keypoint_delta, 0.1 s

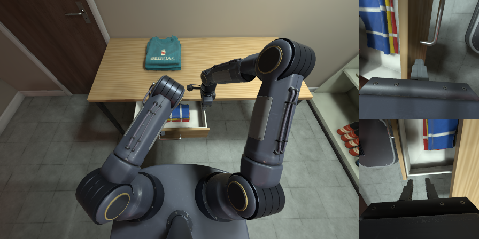R 134 680 475, 0 100 0, -1 0 100, 29. L -180 854 376, -1 91 41, 1 41 -91, 0. Base. Head 0 60. Camera 1593, 0 87 50, 100 0 0

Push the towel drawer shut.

R500500500 L500501526501497511501495510 B500500500 E500500
